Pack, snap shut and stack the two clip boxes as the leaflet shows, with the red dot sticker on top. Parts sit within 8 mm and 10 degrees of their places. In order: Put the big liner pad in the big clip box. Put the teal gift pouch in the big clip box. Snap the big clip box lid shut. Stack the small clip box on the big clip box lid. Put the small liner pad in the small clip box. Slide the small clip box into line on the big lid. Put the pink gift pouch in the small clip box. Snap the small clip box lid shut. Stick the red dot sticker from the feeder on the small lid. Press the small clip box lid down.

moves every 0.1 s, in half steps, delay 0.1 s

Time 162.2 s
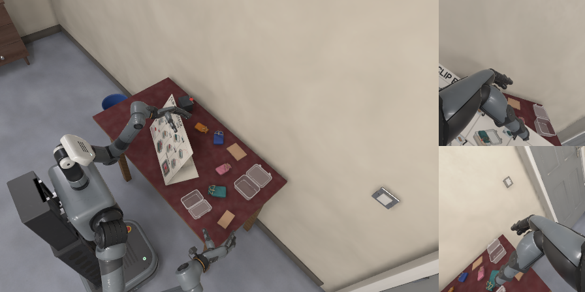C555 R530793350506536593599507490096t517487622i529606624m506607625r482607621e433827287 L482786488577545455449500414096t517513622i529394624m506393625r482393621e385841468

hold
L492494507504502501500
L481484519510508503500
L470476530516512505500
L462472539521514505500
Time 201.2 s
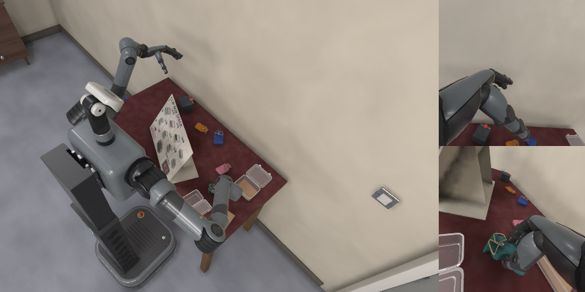C555 R534853432476597503506499600032t517518623i525566625m506568624r487541566e520758337 L467739542572562469449516415096t517513622i529394623m506393625r482393621e387794507

hold
hold
hold
R511476516493490492500
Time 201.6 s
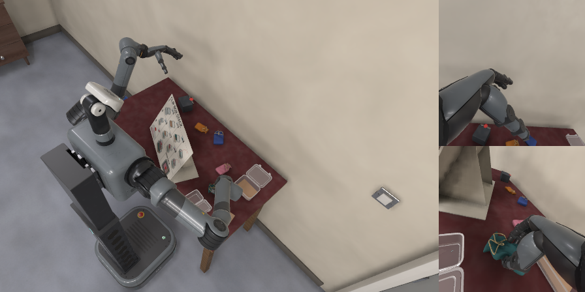C555 R534853432476597503506499600032t517518623i525566625m506568624r487541566e521756337 L466739542572562469449516415096t517513622i529394623m506393625r482393621e387794507

R521452533487478483500
R528442543484464478500
R531444543479452477500
R530456537477446481500
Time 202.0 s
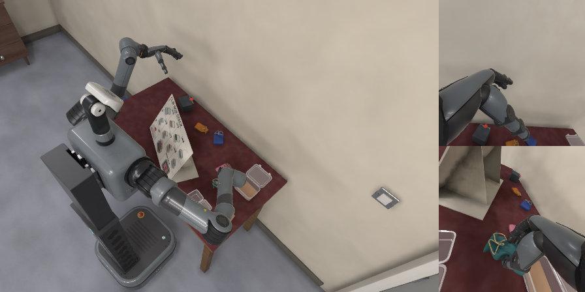C555 R540842439492599487481511598032t517518623i525566625m506568624r487541566e526756345 L466739542572562469449516415096t517513622i529394623m506393625r482393621e387794507

R527470535479442485500
R523480532481440489500
R522486531480440490500
R519492531479440492500
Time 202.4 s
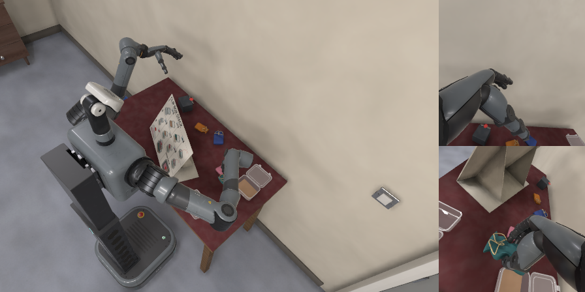C555 R546837446511596473443528577032t517518623i525566625m506568624r487541566e531762360 L467739542572562469449516415096t517513622i529394623m506393625r482393621e387794507

R518496533479442495500
R521498533480442497500
R522498531477440501500
R523500527478440503500
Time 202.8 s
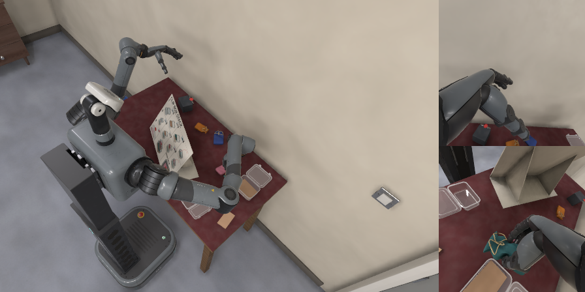C555 R551836453526591467416538539032t517518623i525566625m506568624r487541566e533765381 L467739542572562469449516415096t517513622i529394623m506393625r482393621e387794507

R524502525478442506500
R527504517478442509500
R528506509481442513500
R534506495484442518500
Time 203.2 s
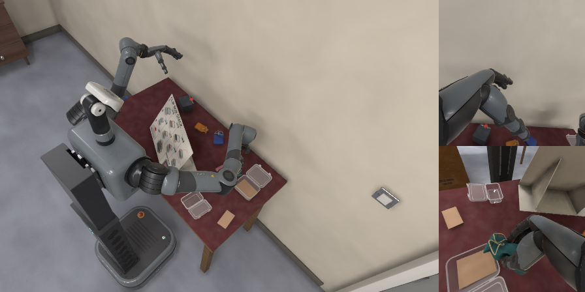C555 R557837457534588466406533493032t517518623i525566625m506568624r487541566e531766400 L466739542572562469449516415096t517513622i529394623m506393625r482393621e387794507

R537508483486442522500
R542510466490444527500
R544512450493446530500
R543512438499448529500
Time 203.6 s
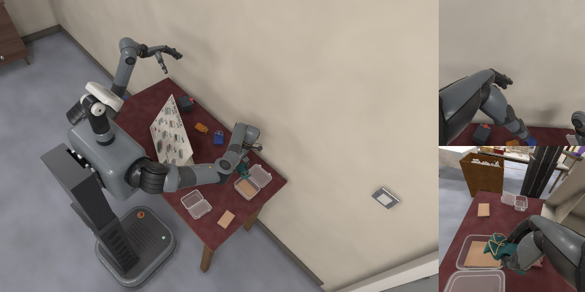C555 R566839450528592473413513452032t517518623i525566625m506568624r487541566e529766408 L466739542572562469449516415096t517513622i529394623m506393625r482393621e387794507

R542512429503454530500e514492468
R534510441504464525500
R522506459503476517500
R510504480
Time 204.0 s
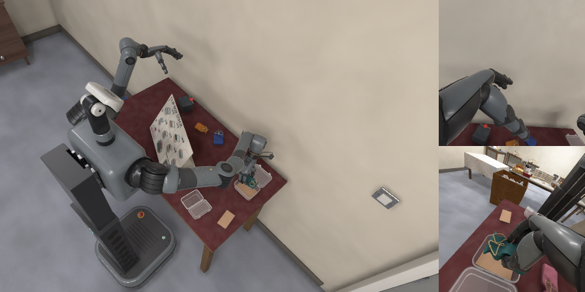C555 R573841438516597481428499430032t517518623i525566625m506568624r487541566e531765402 L467738542572562469449516415096t517513622i529394623m506393625r482393621e387794507

hold
R500500500
hold
R500504500500498500500
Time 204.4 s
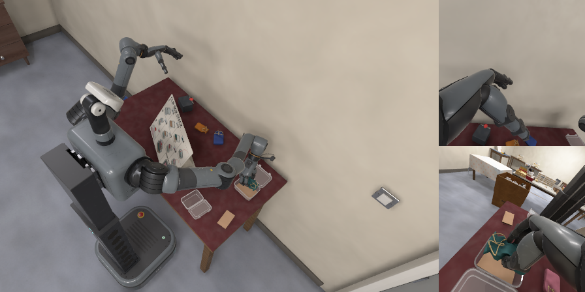C555 R574841437516597481429499430032t517518623i525566625m506568624r487541566e531765402 L466739542572562469449516415096t517513622i529394623m506393625r482393621e387794507

R500520500500496500500
R502538501500494500500
R502548501500494500500
R503548500500494500500
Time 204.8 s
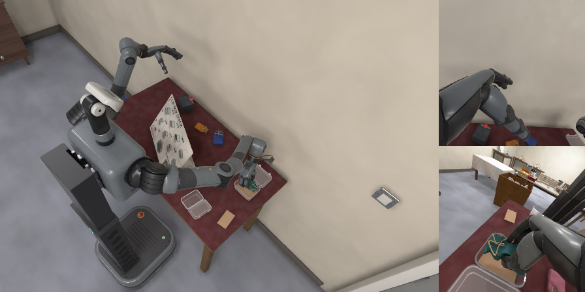C555 R574848437517597482431498427032t517518623i525566625m506568624r487541566e528768406 L466739542572562469449516415096t517513622i529394623m506393625r482393621e387794507

R501544498500494500500
R500536500501494498500
R500520500
hold
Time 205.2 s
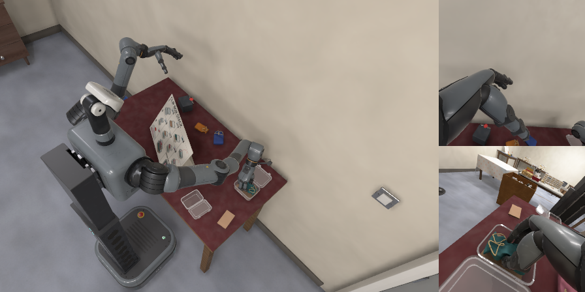C555 R574856437517597483434499425032t517518623i525566625m506568624r487541566e525772410 L466739542572562469449516415096t517513622i529394623m506393625r482393621e387794507

hold
hold
R500496500m500499500
R502492501t500500501i500503500m500502500
R500492500t500497500i501509500m500508500
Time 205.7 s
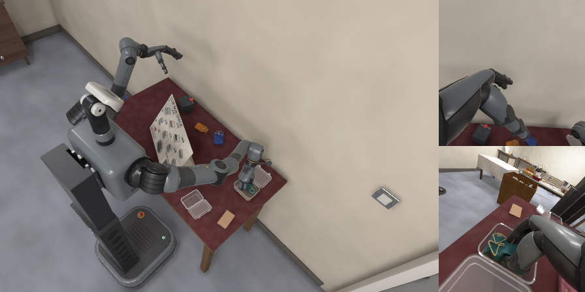C555 R574855437518597483434499425032t517518623i525566625m506568625r487541566e525772410 L467739542572562469449516415096t517513622i529394623m506393625r482393621e387794507

R500492500t500496500i501513500m500511500r500500501
Rm500510500
R500494500t500496500
R500478500i500502500m500507500
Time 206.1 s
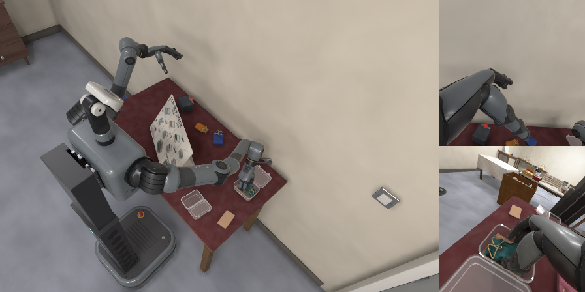C555 R574854437518597483434499425044t517517624i526579625m506577624r487541567e526771409 L466739542572562469449516415096t517513622i529394623m506393625r482393621e387794507

R500460500t500496500m500505500
R498446499t500499500m500501500
R498444499m500498500e523468472
R501452498e517466483
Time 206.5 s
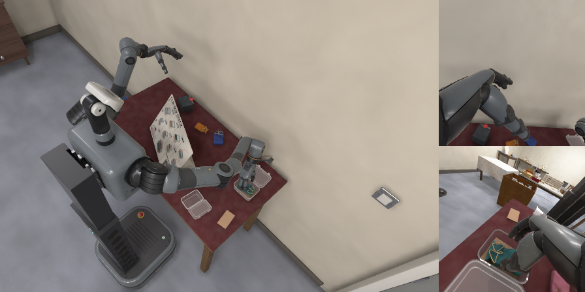C555 R574845438518597483434499425051t517513624i527580625m506582624r487541567e531766402 L467739542572562469449516415096t517513622i529394623m506393625r482393621e387794507

R500466500t500501500e513470492
R500482500e508482499
R500494500
hold
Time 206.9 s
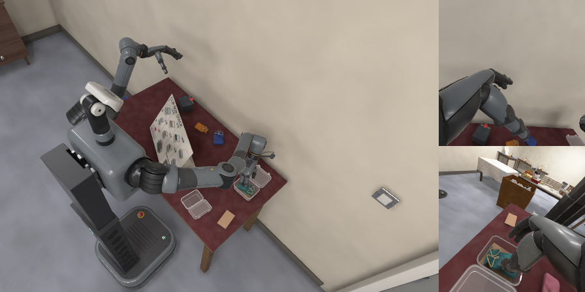C555 R574839437518597483434499425050t517513624i527580625m506580624r487541567e533761400 L466739542572562469449516415096t517513622i529394623m506393625r482393621e387794507

hold
hold
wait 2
R497500500
hold
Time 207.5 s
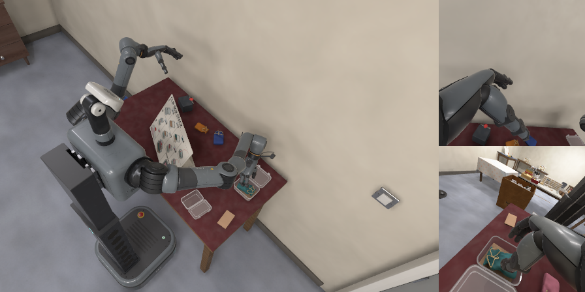C555 R574839438518597483434499425050t517513624i527580625m506580624r487541567e532761400 L467739542572562469449516415096t517513622i529394623m506393625r482393621e387794507

hold
hold
R494512495504502505500t500499500i500501500m500501500
R486526492510504510500t500493500i501507500m500507500
R483534490513504512500t500488500i501512500m500512500
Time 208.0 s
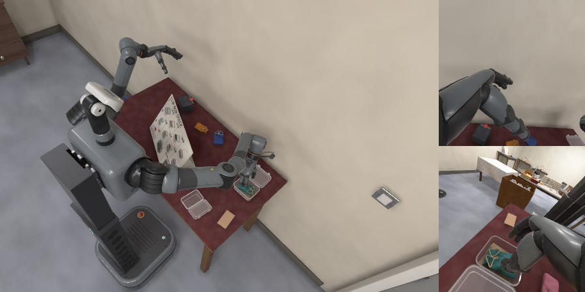C555 R573841437515598485433499425051t517513624i527581625m506581624r487541567e533762399 L466739542572562469449516415096t517513622i529394623m506393625r482393621e387794507

R484532488513504512500t500484500i501515500m500516500
R484528488512504511500t500487500i501512500m500512500
R488520493510504507500
R492512497
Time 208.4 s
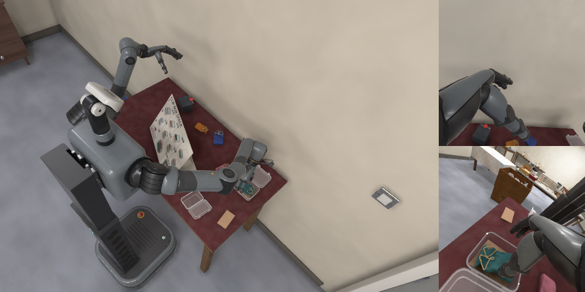C555 R569847435506600493431500427086t516495624i528598625m506598625r487541567e533765394 L467739542572562469449516415096t517513622i529394623m506393625r482393621e387794507

hold
hold
hold
R501518498
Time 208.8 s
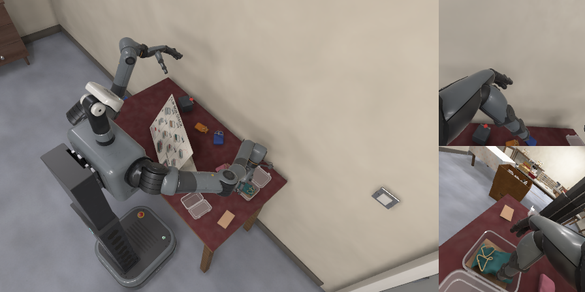C555 R568848435506600495431500428088t516494624i528599625m506599625r487541567e533765394 L467739542572562469449516415096t517513622i529394623m506393625r482393621e387794507

R501536498500502500500
R498540499
R500534500
R501526496
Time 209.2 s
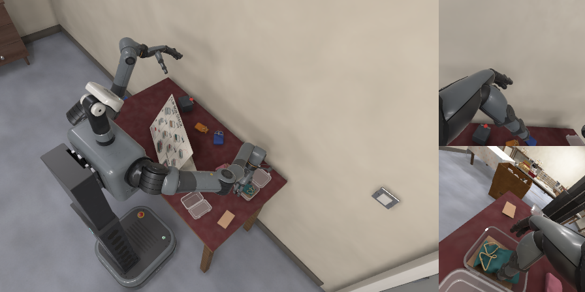C555 R569856435505600495430500429088t516494624i528599625m506599625r487541567e530769398 L467739542572562469449516415096t517513622i529394623m506393625r482393621e387794507

R502520494
R503512490
R502506487
R503502485t501501500
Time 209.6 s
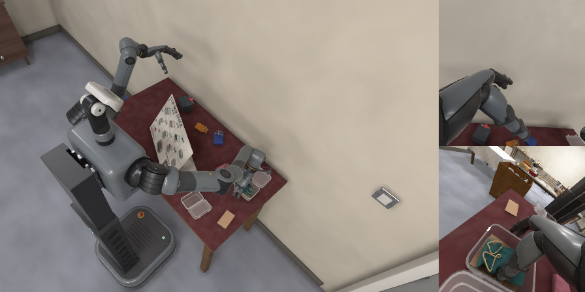C555 R569859433506600495430500428089t516494624i528599625m506599625r487541567e530770398 L466739542572562469449516415096t517513622i529394623m506393625r482393621e387794507

R505500486
R504500491t501502500
hold
R498500499
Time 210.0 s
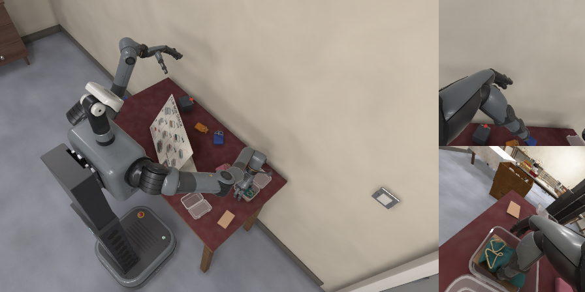C555 R570859431506600495430500428087t517495623i528599625m506599625r487541567e530770396 L466739542572562469449516415096t517513622i529394623m506393625r482393621e387794507

hold
hold
R498498503
R494494508
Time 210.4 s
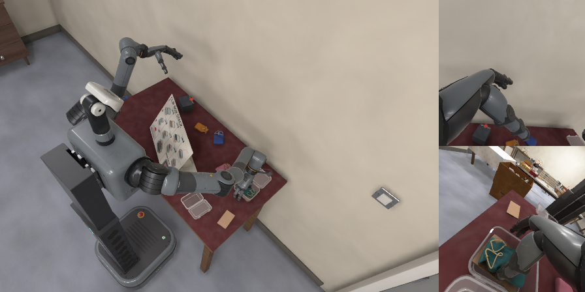C555 R569859431506600495430500429087t517495623i528599625m506599625r487541567e530770396 L467739542572562469449516415096t517513622i529394623m506393625r482393621e387794507

R494484511
R498470509
R500454507t500499500
R499446504e514468481
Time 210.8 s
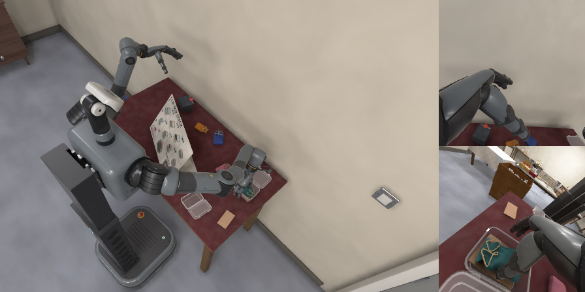C555 R569854433506600495430500429087t517495623i528599625m506599625r487541567e531769395 L467739542572562469449516415096t517513622i529394623m506393625r482393621e387794507

R499448502e514468481
R497458500
R498478499
hold
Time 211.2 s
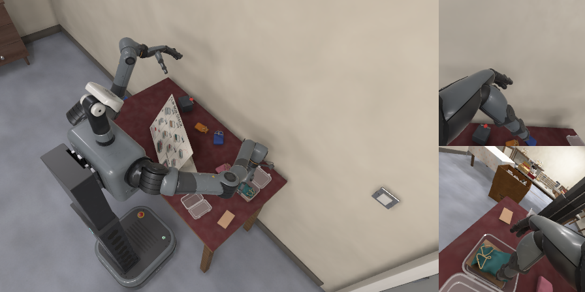C555 R568844433506600495430500428088t517494623i528599625m506599625r487541567e534762390 L466739542572562469449516415096t517513622i529394623m506393625r482393621e387794507

hold
hold
R487504481494500508500
R474510461488500513500
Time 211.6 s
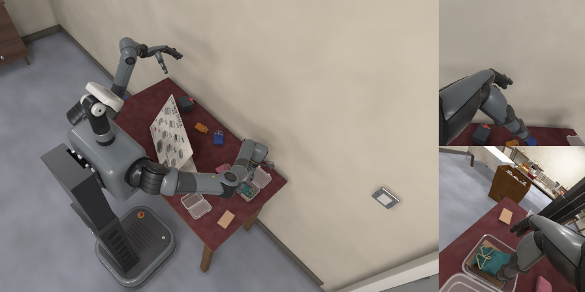C555 R567844432503600493430497429088t517494623i528599625m506599625r487541567e534763390 L467739542572562469449516415096t517513622i529394623m506393625r482393621e387794507

R468514452484500515500
R467516451484500515500
R474524464489500512500
R484532478492500507500
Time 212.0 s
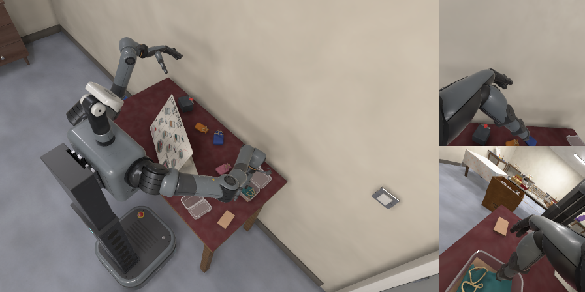C555 R561848422493598483431483430088t517494623i528599625m506599625r487541567e533765387 L467739542572562469449516415096t517513622i529394623m506393625r482393621e387794507

R493534492
R500534497
R502524504
R502512507
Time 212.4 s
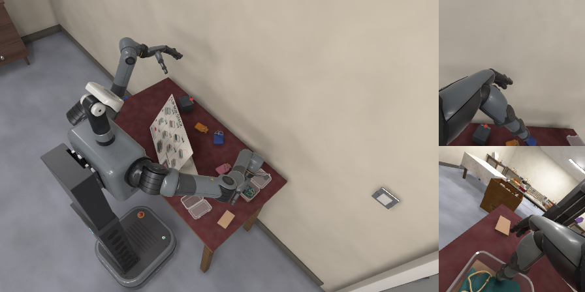C555 R560855421492598481431481430088t517494623i528599625m506599625r487541567e532769390 L467739542572562469449516415096t517513622i529394623m506393625r482393621e387794507

hold
R502502501
hold
Rt499500500
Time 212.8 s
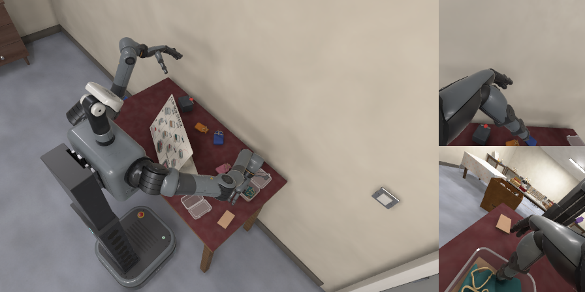C555 R560856422492598481431481430087t517495624i528599625m506599625r487541567e531770391 L466739542572562469449516415096t517513622i529394623m506393625r482393621e387794507

hold
R501500506
R503500510
R504500508
hold
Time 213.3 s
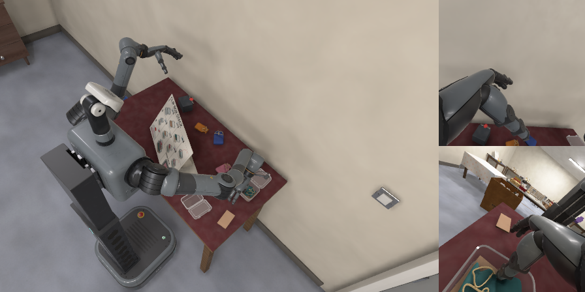C555 R561856423492598481431481430087t517495624i528599625m506599625r487541567e531770393 L466739542572562469449516415096t517513622i529394623m506393625r482393621e387794507

hold
Rt500499500
R498496499
R497482498
R496466495e513472479
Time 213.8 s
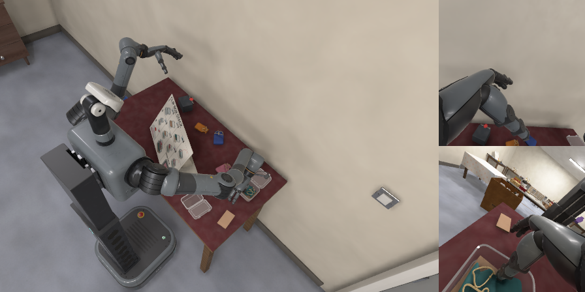C555 R561855423492598481431481430088t516494624i528599625m506599625r487541567e532769392 L466739542572562469449516415096t517513622i529394623m506393625r482393621e387794507

R500446500e517454480
R504434505e516450485
R505438506e515454496
R505452506e510462500
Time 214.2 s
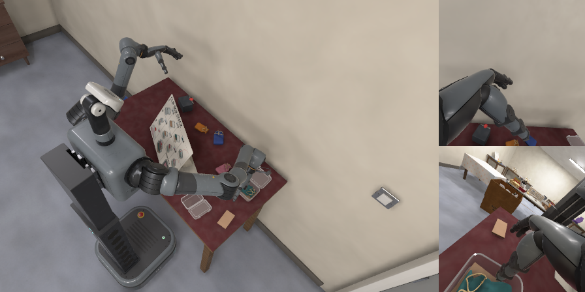C555 R561843423493598481431482430088t516494624i528599625m506599625r487541567e535759389 L466739542572562469449516415096t517513622i529394623m506393625r482393621e387794507

R504472505e504478501
hold
hold
hold
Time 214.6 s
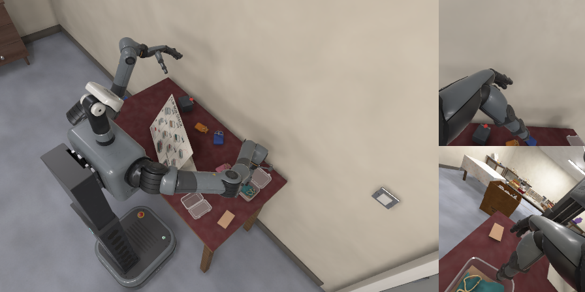C555 R562838424492598481431481430088t516494624i528599625m506599625r487541567e536756389 L466739542572562469449516415096t517513622i529394623m506393625r482393621e387794507

Rm500499500
Rt500499500i500502500m500486498
Rt500496499i500504499m500460484
Rt501494499i501505499m500450462
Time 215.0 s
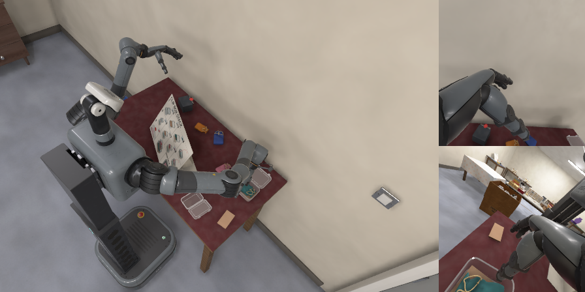C555 R562838424492598481431481430081t516493623i529601625m506579620r487541567e536756389 L466739542572562469449516415096t517513622i529394623m506393625r482393621e387794507

Rt501495498i501504499m500465457
Rm500486473
Ri500501500
Rt500499500m500499494
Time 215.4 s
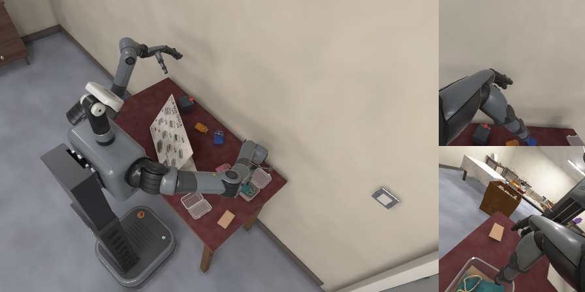C555 R562838424492598481431481430070t517488622i529605624m506544580r487541567e536756389 L467739542572562469449516415096t517513622i529394623m506393625r482393621e387794507

hold
R500500500501502498500t500510502i500497501m500500497
R496498509506512492500t500516502i499492502
R491494518510526483500t500516501i499489501
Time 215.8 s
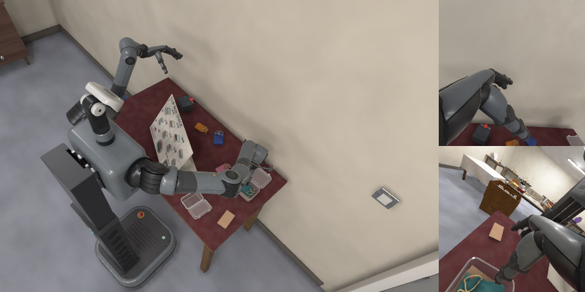C555 R561838425494598483428484432059t517497624i529602625m506544575r487541567e536756388 L467739542572562469449516415096t517513622i529394623m506393625r482393621e387794507

R487492528513538475500t500512500i499488500
R487490535518546469500t500511500i499490500
R489490539518552466500i499489500
R494490542515554466500i500499500
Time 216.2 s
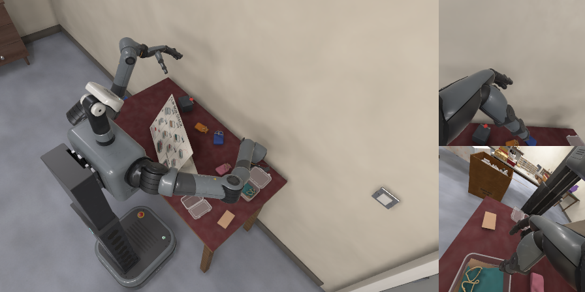C555 R560836432513599493409509459037t517511624i527587625m506544575r487541567e537752379 L466739542572562469449516415096t517513622i529394623m506393625r482393621e387794507

R500490544511554468500t500506500i500499500m500500498r500500498e501478481
R505490544508556469500t500499500i500499500m500500499r500499500
R511490546507556468500t499500500i500496500m500500501
R516488546504556468500i500496500m500500501r500500501
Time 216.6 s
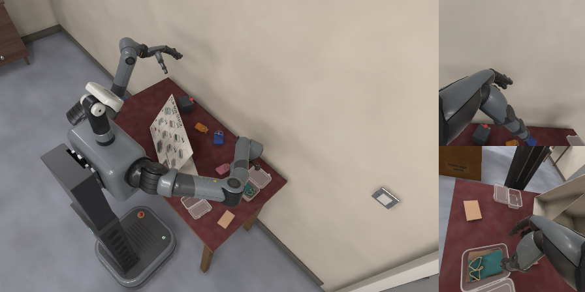C555 R561834442534593489406534500034t517513624i527584625m506544574r487540567e537748376 L467739542572562469449516415096t517513622i529394623m506393625r482393621e387794507

R521486545499556467500i500496500
R527488545498554466500i499496500
R528488546496554465500t501502500m500500499r500500499
R530488544494554464500t501500500m500500501r500500499
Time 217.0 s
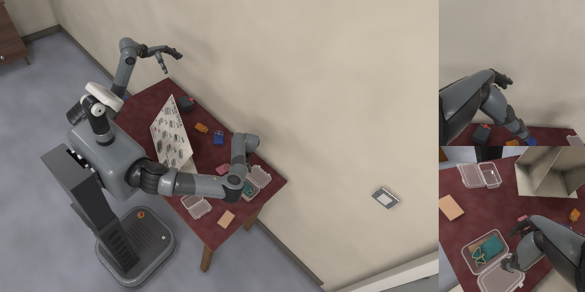C555 R567831451548582469425557534031t517514624i527580625m506544575r487540567e537749382 L467739542572562469449516415096t517513622i529394623m506393625r482393621e387794507

R530490544496552462500m500500501r500500501
R528494543498550459500t500499500r500500501e496504549
R526498539502548457500
R526504539505548456500m500500499
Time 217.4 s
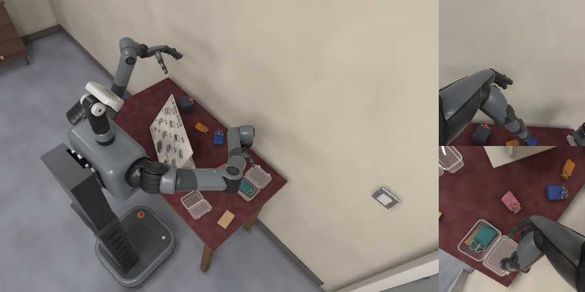C555 R574829460554566448463575555031t517513624i526579625m506544576r487540567e536750392 L466739542572562469449516415096t517513622i529394623m506393625r482393621e387794507

R522512538508546456500
R520520537512544454500
R520530534516542455500
R516536529518538459500
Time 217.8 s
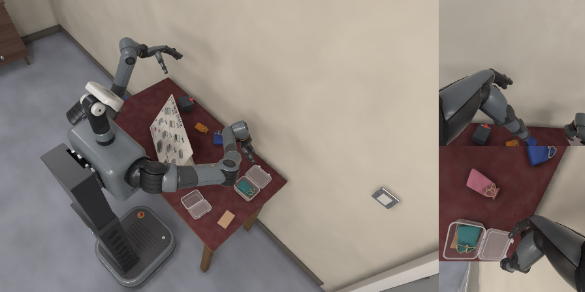C555 R578833468553553434509574567031t517513624i526579625m506544575r487540567e533756403 L466739542572562469449516415096t517513622i529394623m506393625r482393621e387794507

R511532523514528468500
R506524512511516478500
R502514504506508489500
R500506500501502496500
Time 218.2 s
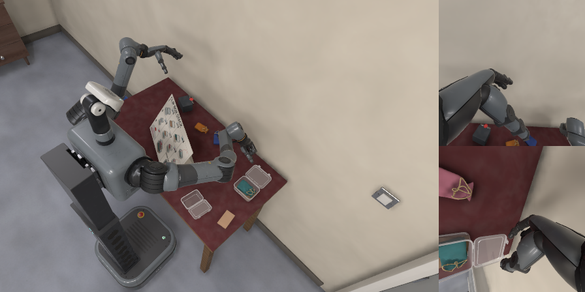C555 R580838471552549430532565569031t517513624i526579625m506544575r487540567e530762408 L466739542572562469449516415096t517513622i529394623m506393625r482393621e387794507

R500500500
hold
R500504500
R499526502
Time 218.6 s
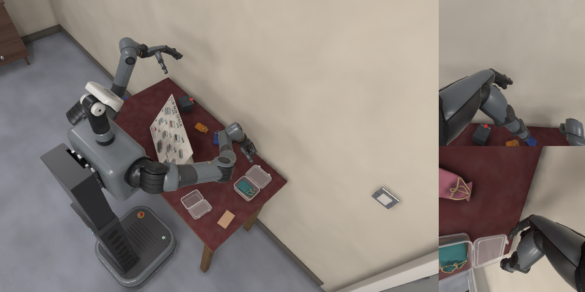C555 R580838471552549430532564569031t517513624i526579625m506544575r487540567e530762408 L466739542572562469449516415096t517513622i529394623m506393625r482393621e387794507

R497550500500502500500
R498562499
R505558494500502500500e483526517
R519532481e497508500
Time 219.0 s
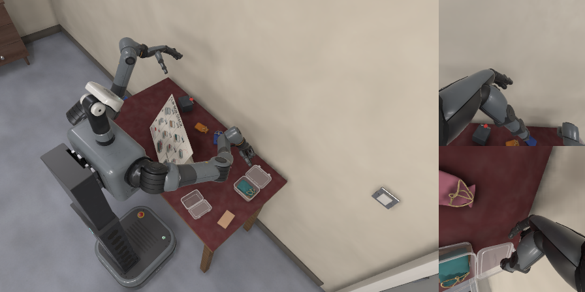C555 R580849471551549429533565569031t517513624i526579625m506544575r487540567e527767411 L467739542572562469449516415096t517513622i529394623m506393625r482393621e387794507

R527502470
R519474474
R505456486
R496446492
